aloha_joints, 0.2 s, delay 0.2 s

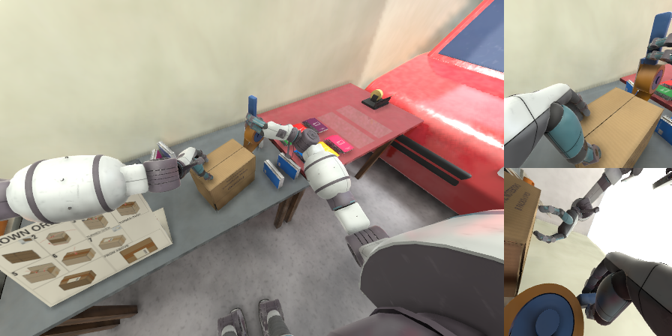R joints 24 25 -6 92 134 -56 -150, 716 -173 321, 84 54 3, -46 68 57, 17, tips 8 37 152, 30 68 152, 7 81 155. L joints 87 50 -105 126 18 -59 117, 588 56 215, 14 -41 -90, -98 -16 -8, 67, tips 22 -15 154, 30 -103 154, 6 -102 154. Torso joints 556. Base. Head -14 52. Camera 118 -19 769, 60 -15 -78, -25 -97 0
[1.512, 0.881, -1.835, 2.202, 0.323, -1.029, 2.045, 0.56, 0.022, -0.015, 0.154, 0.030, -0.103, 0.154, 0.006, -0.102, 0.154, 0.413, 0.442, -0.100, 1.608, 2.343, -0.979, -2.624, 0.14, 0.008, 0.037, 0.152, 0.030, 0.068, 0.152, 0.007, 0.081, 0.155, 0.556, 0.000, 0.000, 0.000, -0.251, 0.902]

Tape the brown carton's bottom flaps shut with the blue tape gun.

[1.501, 0.878, -1.837, 2.199, 0.302, -1.035, 2.056, 0.63, 0.019, -0.008, 0.153, 0.030, -0.103, 0.154, 0.004, -0.106, 0.155, 0.414, 0.441, -0.101, 1.640, 2.334, -0.957, -2.608, 0.01, 0.031, 0.065, 0.144, 0.030, 0.063, 0.150, 0.006, 0.067, 0.150, 0.555, 0.000, 0.000, 0.000, -0.253, 0.902]
